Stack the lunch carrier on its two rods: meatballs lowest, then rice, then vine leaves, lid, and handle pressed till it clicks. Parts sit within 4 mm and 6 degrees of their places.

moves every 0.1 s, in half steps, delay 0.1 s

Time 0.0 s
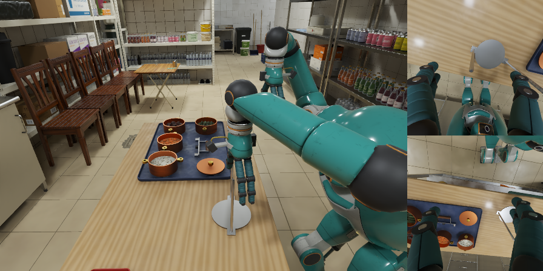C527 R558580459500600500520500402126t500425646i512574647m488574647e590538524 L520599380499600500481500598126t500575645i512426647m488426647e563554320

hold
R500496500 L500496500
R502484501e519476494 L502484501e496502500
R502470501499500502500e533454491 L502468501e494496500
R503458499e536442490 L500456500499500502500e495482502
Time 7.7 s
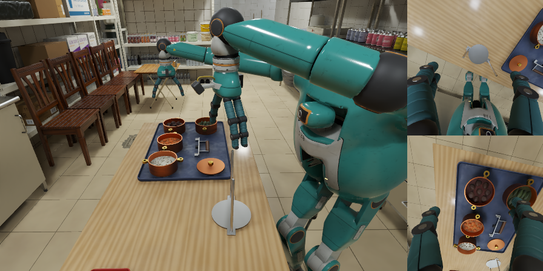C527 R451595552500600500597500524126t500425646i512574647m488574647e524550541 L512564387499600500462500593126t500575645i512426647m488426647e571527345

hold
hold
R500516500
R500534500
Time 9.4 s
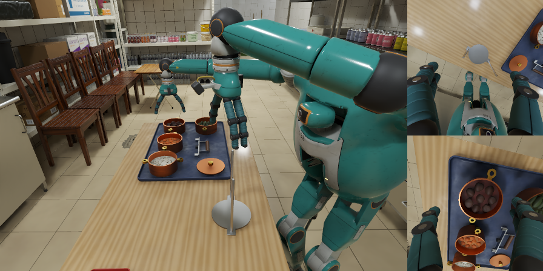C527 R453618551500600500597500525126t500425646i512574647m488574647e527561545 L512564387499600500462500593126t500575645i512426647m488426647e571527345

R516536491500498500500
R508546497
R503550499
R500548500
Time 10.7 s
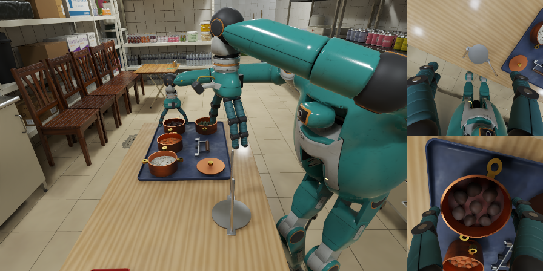C527 R456636550500600500597500526126t500425646i512574647m488574647e530568548 L512564387499600500462500593126t500575645i512426647m488426647e571527345

Rt500511500i500489500m500489500 L531488463e533482463
Rt500501501i500500501m500500501 L541488449e539492453
Rt500510504i500496503m500495503 L549482437
Rt500520505i500488504m500487504 L557478429e564482443
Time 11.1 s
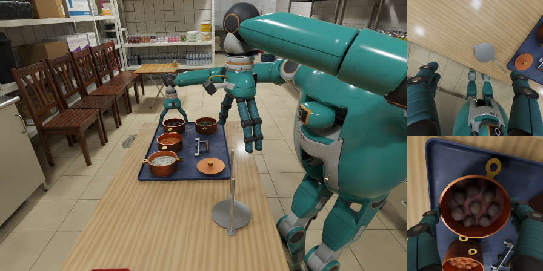C527 R456636550500600500597500526117t500432646i512566647m488567647e530569548 L520562378499600500462500593126t500575645i512426647m488426647e578523338

Rt500521504i500485504m500484504 L561480425e572478446
R502500501t500523502i500482502m500481502 L563478425501500498500e572484450
R502494501 L562478427e571492454
R502482501m500482502 L561478425
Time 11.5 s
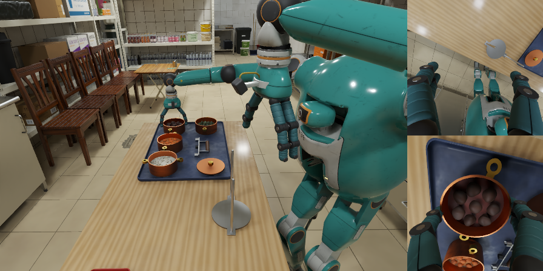C527 R456635550500600500597500526113t500435647i512565648m488565648e530568547 L533557362499600500462500593126t500575645i512426647m488426647e593520326

R500464500 L561476425
R498448499 L562476427
R501428498 L555482433
R501414496 L546486440
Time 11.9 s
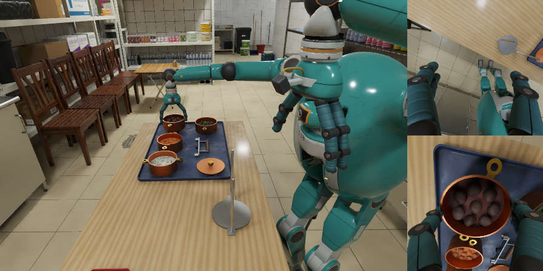C527 R456628550500600500597500526113t500435647i512565648m488566647e531565549 L547552346499600500462500593126t500575645i512426647m488426647e609520317

R508414484 L536488456
R516424463e510474514 L527490469
R525442439 L513496483
R535458419
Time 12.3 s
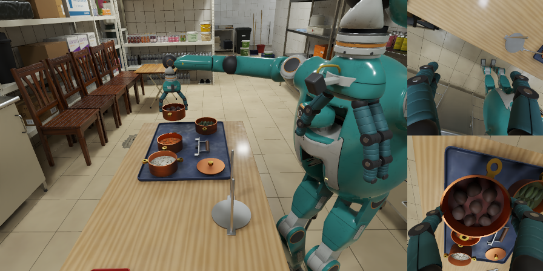C527 R458610544499600500597501526113t500435647i512565648m488566647e532558552 L554550337499600500462500593126t500575645i512426647m488426647e618521314

R540466406498498499500 L501500498
R541470402 L502500501500502500500
R542470400
R541470398 L500500500
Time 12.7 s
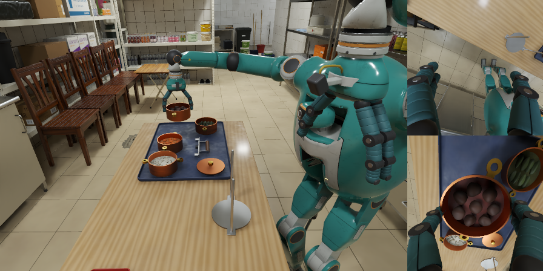C527 R467604525499600500596501526113t500435647i512565648m488566647e535555555 L554550337499600500463500593126t500575645i512426647m488426647e619521313

R541472398499498497500
R542472400
R541470402e476494474
R541470402e475482471
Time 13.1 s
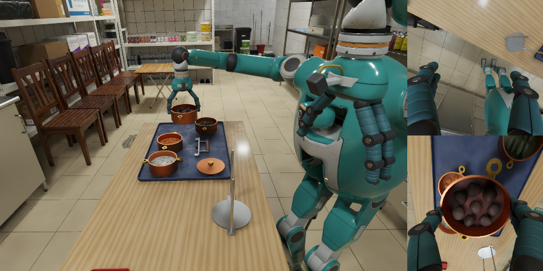C527 R476598503500600500596500527113t500435647i512565648m488566647e532555552 L554550337499600500463500593126t500575645i512426647m488426647e619521314

R542470400e472478466
R542472400498498499500e468478460
R539470402e466474453
R541472402e465476446
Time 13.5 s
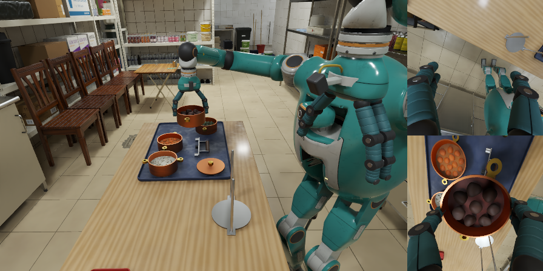C527 R485591481499600500596501528113t500435647i512565648m488566647e526551544 L554550337499600500463500593126t500575645i512426647m488426647e619521314

R541466402e466470442
R541470402e468466437
R542470400500498500500e469468430
R540470400e473466425
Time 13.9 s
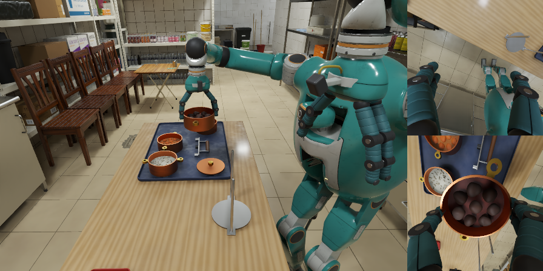C527 R495585460499600500596501528113t500435647i512565648m488566647e519545531 L554550337499600500463500593126t500575645i512426647m488426647e619521314

R542478400e475470420
R540478400e478476417
R542486400498498499500e480490411
R543492399e484494406
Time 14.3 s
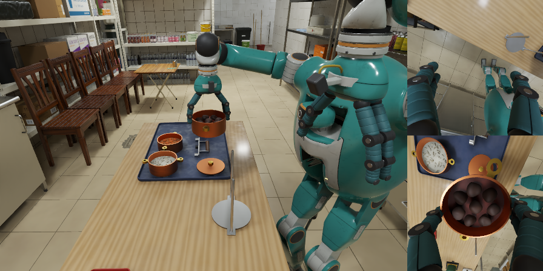C527 R504581438499600500596501529113t500435647i512565648m488566647e513539514 L554550337499600500463500593126t500575645i512426647m488426647e619521314

R541494398
R543498399500498500500
R543496399
R541498402
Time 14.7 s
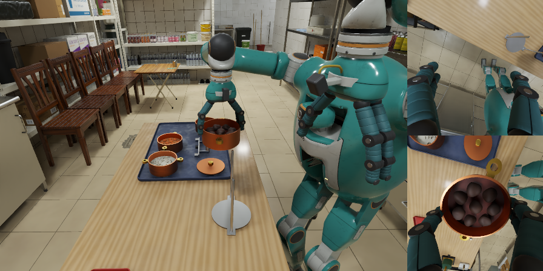C527 R513580416499600500595501530113t500435647i512565648m488566647e511538492 L554550337499600500463500593126t500575645i512426647m488426647e619521313

R534500415
R529498430
R522496448
R515498467
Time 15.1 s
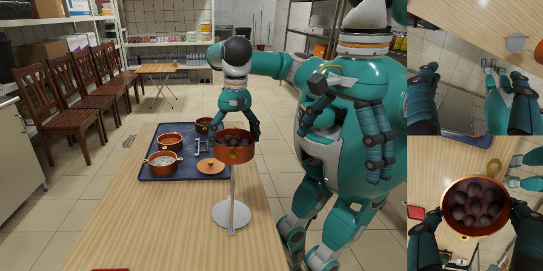C527 R521581399499600500595501530113t500435647i512565648m488566647e514537474 L554550337499600500463500593126t500575645i512426647m488426647e619521313

R508498486
R501496496
hold
hold
hold
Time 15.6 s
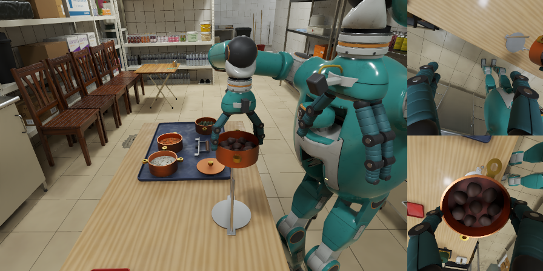C527 R522581396499600500595501530113t500435647i512565648m488566647e516536469 L554550337499600500463500593126t500575645i512426647m488426647e619521313

R495512502
R489528502
R486542503500498500500
R487546501
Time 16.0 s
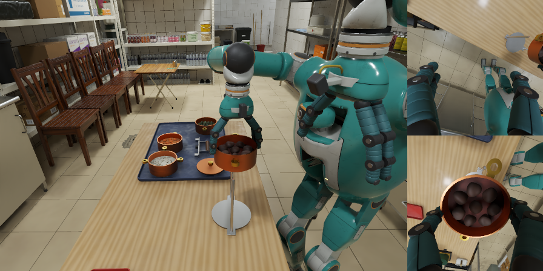C527 R521585396499600500595501531113t500435647i512565648m488566647e515538470 L554550337499600500463500593126t500575645i512426647m488426647e619521313

R493544502
R497538501
R500528500
R500520500
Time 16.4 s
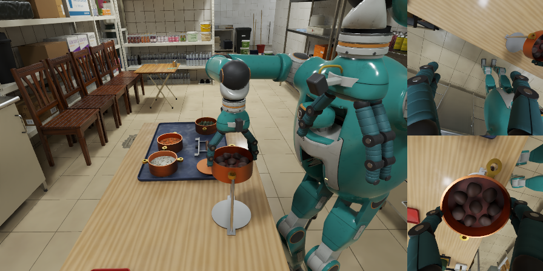C527 R519595396499600500595501531113t500435647i512565648m488566647e514543471 L554550337499600500463500593126t500575645i512426647m488426647e619521313

R500516500
R502522501t500521502i500481503m500481503
R500538500
R497554501
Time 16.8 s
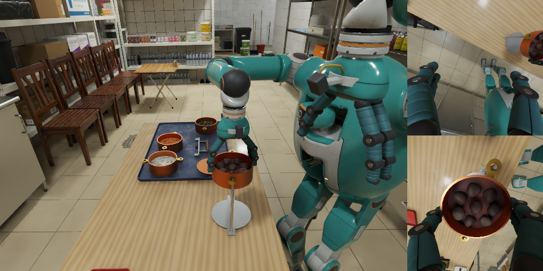C527 R520600396499600499595501532113t500436647i512565648m488566647e514546471 L554550337499600500463500593126t500575645i512426647m488426647e619521313

R497568501
R497578501
R497584501501502503500
R497582501
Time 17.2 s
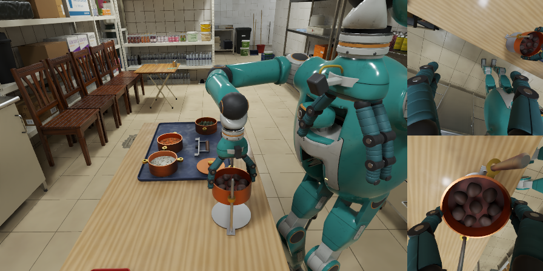C527 R520616396499600500595501531113t500436647i512565648m488566647e513554471 L554550337499600500463500593126t500575645i512426647m488426647e619521313

R497572501
R497558501
R497538501
R497526501
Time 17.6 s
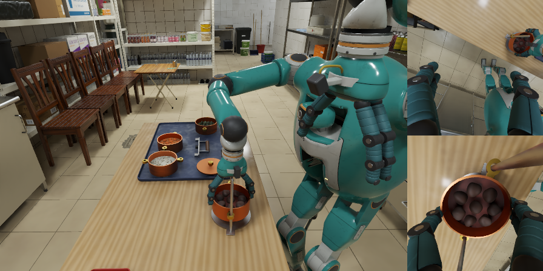C527 R520630396499600500595501531113t500436647i512565648m488566647e514563471 L554550337499600500463500593126t500575645i512426647m488426647e619521313

R497516501
R497512501
R497506501
hold
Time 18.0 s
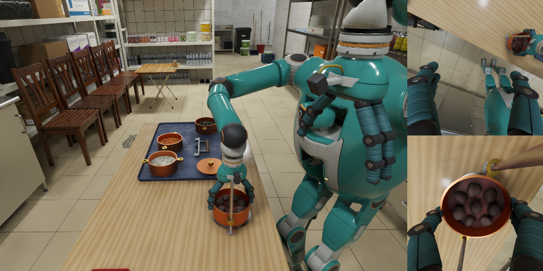C527 R520634396499600500595501531113t500436647i512565648m488566647e514565471 L554550337499600500463500593126t500575645i512426647m488426647e619521313

R497500501500500500500
hold
R497502501t500515503i500486503m500485503
R497500501t500505501i500495501m500495501
Rt500499500i500501500m500501500
Rt500498500i500502500m500502500
R497496501t500497500i500503500m500503500
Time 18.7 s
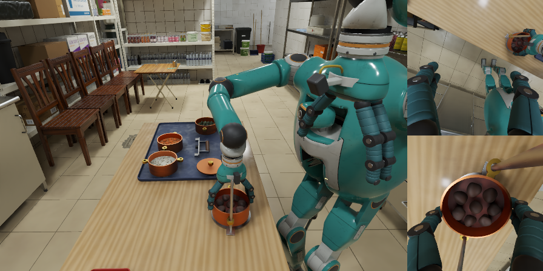C527 R520634396499600500595501531115t500434646i512566647m488567647e515566471 L554550337499600500463500593126t500575645i512426647m488426647e619521313

R499482502t500496501i500503501m500503501
R500464500t500493499i500504500m500504500
R501444498t500494499i500504500
R503426499
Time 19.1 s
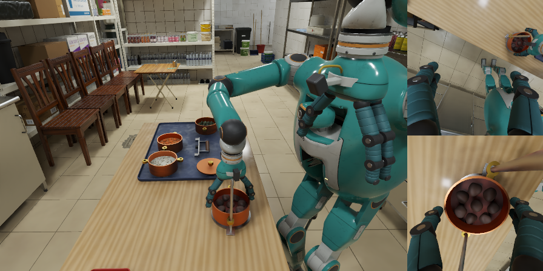C527 R519631396499600500595501531125t500429647i512571647m488572647e514563471 L554550337499600500463500593126t500575645i512426647m488426647e619521313

R503408499
R502398501t500499500
R502394501
R502392501
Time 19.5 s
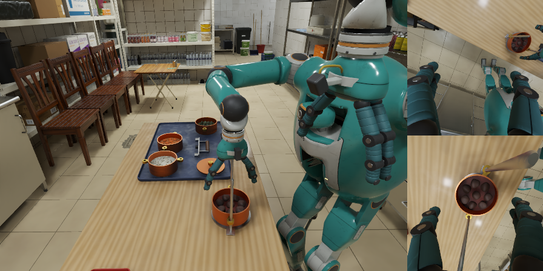C527 R519612396498600500595502531126t500425646i512574647m488573647e513553471 L554550337499600500463500593126t500575645i512426647m488426647e619521313

R499400502501498498500
R493412508499496497500
R476436525500490500500
R458462544500482500500
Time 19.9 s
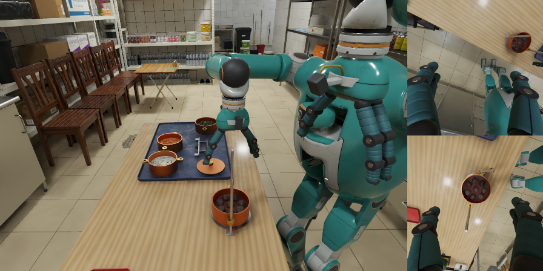C527 R519590397499600500595501532126t500425646i512574647m488573647e514542472 L554550337499600500463500593126t500575645i512426647m488426647e619521313

R441486559500476500500
R431500570500472500500
R426506577500470500500
R423508578500470500500
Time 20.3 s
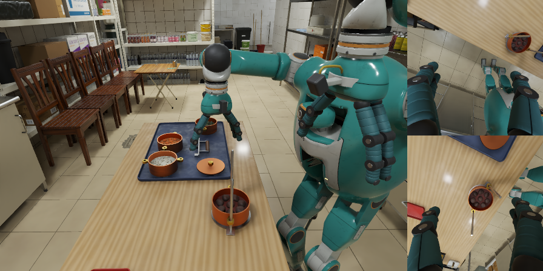C527 R507586409499600499588501548126t500425646i512574647m488573647e512540483 L554550337499600500463500593126t500575645i512426647m488426647e619521313

R424510576502470501500
R425514574502470501500
R427524573500470500500
R430532572500472500500
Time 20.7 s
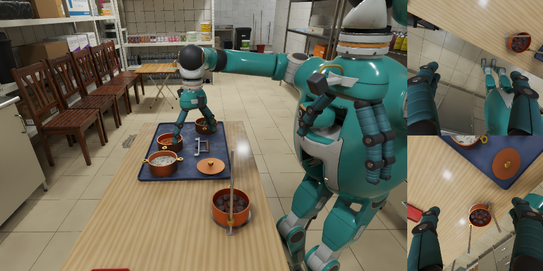C527 R490588425499600500575501566126t500425646i512574647m488573647e510543497 L554550337499600500463500593126t500575645i512426647m488426647e619521313

R431542570502472501500
R431550568502472501500
R434554567500474500500
R435556565499474502500
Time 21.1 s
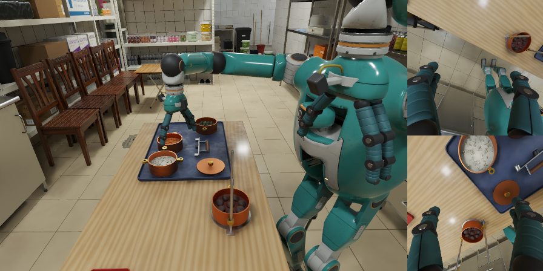C527 R474597440500600500559500581126t500425646i512574647m488573647e511547506 L554550337499600500463500593126t500575645i512426647m488426647e619521313

R437558564501474503500
R442558562502476501500
R454558547500482500500
R466554532499486502500
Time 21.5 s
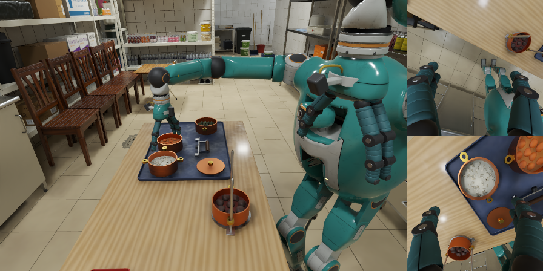C527 R461609454501600500543500590126t500425646i512574647m488573647e511553510 L554550337499600500463500593126t500575645i512426647m488426647e619521313

R477544521501490503500
R487530512
R496516505
hold
